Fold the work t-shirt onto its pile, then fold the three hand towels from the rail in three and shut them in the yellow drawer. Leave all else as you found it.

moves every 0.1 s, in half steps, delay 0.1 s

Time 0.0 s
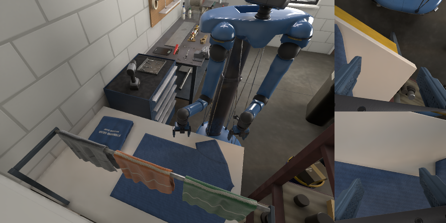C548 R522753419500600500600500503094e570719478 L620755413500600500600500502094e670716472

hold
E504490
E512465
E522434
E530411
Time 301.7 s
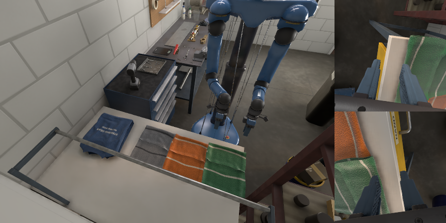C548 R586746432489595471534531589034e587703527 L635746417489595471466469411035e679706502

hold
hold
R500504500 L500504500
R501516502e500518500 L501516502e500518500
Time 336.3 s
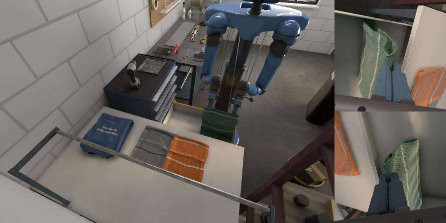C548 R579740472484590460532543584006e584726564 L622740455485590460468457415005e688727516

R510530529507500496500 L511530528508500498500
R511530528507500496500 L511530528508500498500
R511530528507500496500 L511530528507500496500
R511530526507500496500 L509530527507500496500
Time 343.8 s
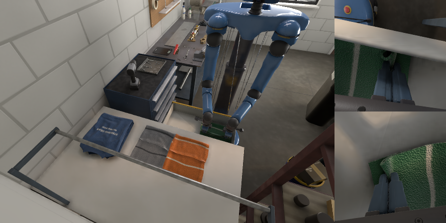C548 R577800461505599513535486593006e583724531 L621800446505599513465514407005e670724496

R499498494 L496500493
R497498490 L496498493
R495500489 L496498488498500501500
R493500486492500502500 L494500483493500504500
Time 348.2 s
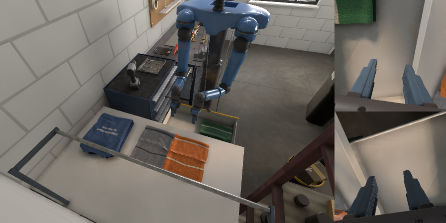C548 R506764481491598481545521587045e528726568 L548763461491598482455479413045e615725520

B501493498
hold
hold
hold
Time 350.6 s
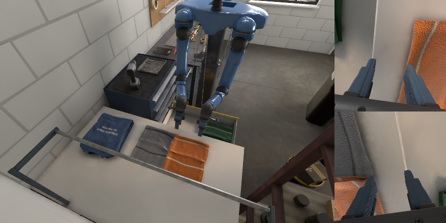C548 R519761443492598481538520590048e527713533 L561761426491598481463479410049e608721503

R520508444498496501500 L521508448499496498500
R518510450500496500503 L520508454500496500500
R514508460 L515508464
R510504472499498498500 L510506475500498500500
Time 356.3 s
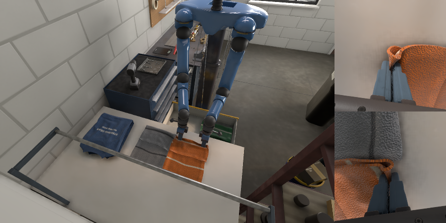C548 R521772424492598480534522591007e528697513 L563772408493598479466478409006e604715491

hold
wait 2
R497496495 L499498496
R495482492500500500500 L499484491500500500500
R492468488498500501500 L497470488
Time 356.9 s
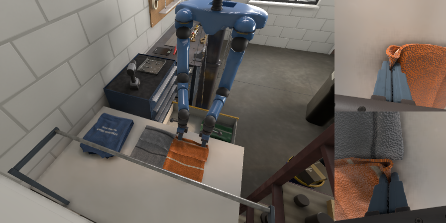C548 R521770423492598480534522591006e528697513 L563770408493598479465478409005e604715491

R494454487497500502500 L496456486497500502500
R496442486494500502500 L495444484495500503500
R495438484494500502500 L495438484495500503500
R493438483492500503500 L493436483494500502500
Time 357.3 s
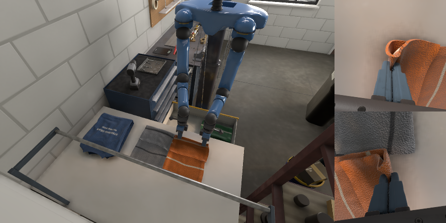C548 R520760420491597477534525591006e527698514 L562760404491597477466476409005e604714489

R492438481492500503500 L492440481492500503500
R492440481492500503500 L491440479491500504500
R491438479491500504500 L494438480491500504500
R494438480489500505500 L494438480488500503500
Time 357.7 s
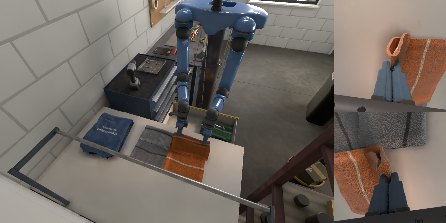C548 R518747416489595471533531589006e527697513 L560747400489595472467469411005e602712486

R494438480487500506500 L494438480486500504500
R493438483487500506500 L493436483487500506500
R494436487487500506500 L495436484487500506500
R496436491486500504500 L495436489486500504500
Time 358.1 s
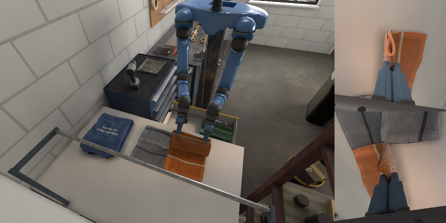C548 R516733412485591462532541586006e527696512 L559733396485592463468460414005e601710484

R498436494486500504500 L498434494484500505500
R500436500487500506500 L500434500484500505500
R503434505486500507500 L503436505486500504500
R504434509484500505500 L503436508486500504500
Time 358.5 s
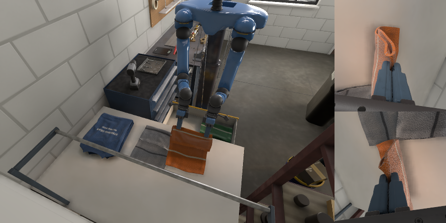C548 R516718411482586453530550581006e528697513 L559719395482586453470450419005e601710483

R505436511484500505500 L504436509484500505500
R506438513484500505500 L504436514484500505500
R505438516484500505500 L507438517484500505500
R508442523484500505500 L508442523484500505500
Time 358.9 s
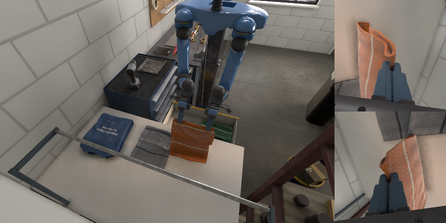C548 R517702414478578442527562573006e530700516 L560703398478579442472438426005e600710484

R512448533486500507500 L511448531486500507500
R512460544487500506500 L514460543487500506500
R512472552491500504500 L515470552489500505500
R513480556492500503500 L513480556492502505500
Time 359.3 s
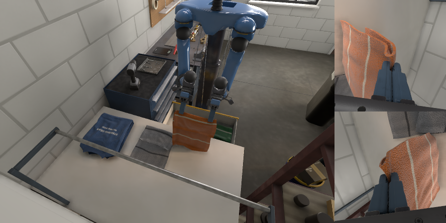C548 R520693423475571434525570567006e532705521 L563694407475572435475430433005e602714489

R512482559492500503500 L512484559493502504500
R511486560495500503500 L511486560495502503500
R511490560497500502500 L511488560498502504500
R509494561 L508494559498502504500
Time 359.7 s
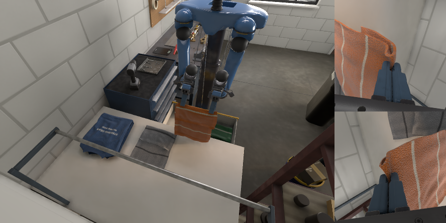C548 R523690436474568431523574564006e534711529 L565690420471568433476427436005e604718496

R503498563 L502498561499504503500
R492504560 L492504560
R481510558 L482510560502502503500
R472516556 L475514557504504502500
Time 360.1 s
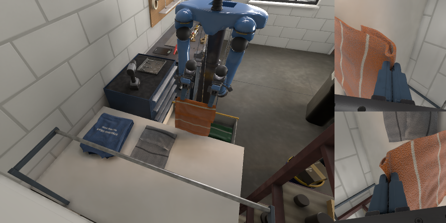C548 R522691448474568431523574564006e533714535 L564691432469568433476427436005e605720502

R471518555502500499500 L471516555
R470520553504500499500 L470520553503502501500
R469522551504502499500 L471522550504502502500
R472524552503502498500 L474524551504502499500
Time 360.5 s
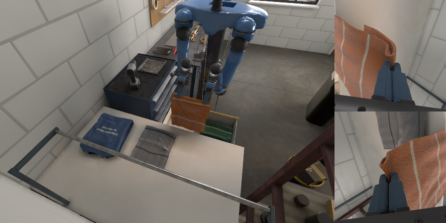C548 R515695462475569432524572565006e530720547 L557696445467569436476428435005e607723512

R475526553506500498500 L476526551506500498500
R476530551506500498500 L476530551506500498500
R477536549508500497500 L478534550506500498500
R480540546509500496500 L480540546508500497500
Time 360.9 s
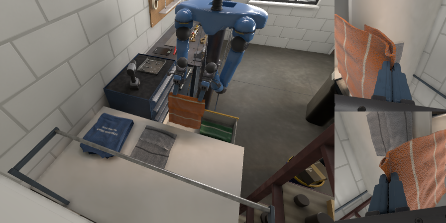C548 R509702473476573436525569568006e527724558 L552702457468573439475431432005e609725519

R483544543511500498500 L483544543509500496500
R487546535511500498500 L489546534511500495500
R492546524511502495500 L493546526512502497500
R495540515509502496500 L497540517511502498500
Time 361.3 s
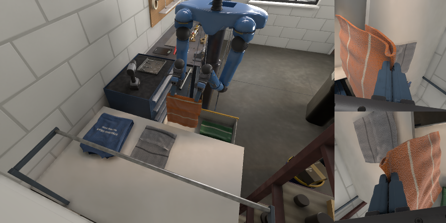C548 R507712481478578442528562573006e527726568 L549712465470578445473438427005e613726524

R498530508506500498500 L499530510508500497500
R499516506504500499500 L501516504
R499504503
hold
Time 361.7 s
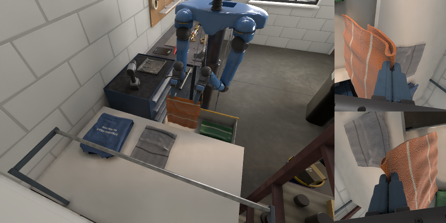C548 R506717482479580444528560575006e528726570 L549717466471580448472440425005e615726525

hold
hold
hold
hold
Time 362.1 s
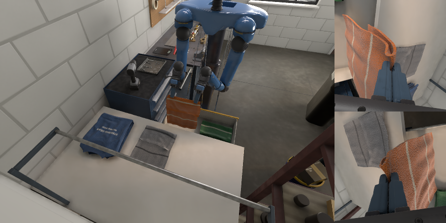C548 R506716482479580444528560575006e528726570 L549717466471580448472440425005e615726525

hold
hold
hold
hold
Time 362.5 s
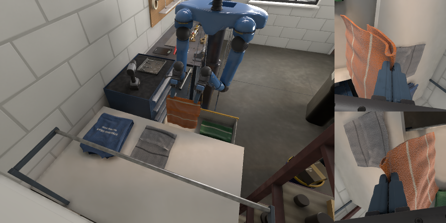C548 R506716482479580444528560575006e528726570 L549717466471580448472440425005e615726525

hold
hold
hold
hold
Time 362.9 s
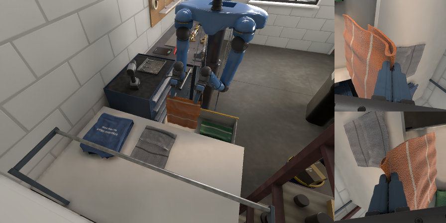C548 R506716482479580444528560575006e528726570 L549717466471580448472440425005e615726525

hold
hold
hold
hold
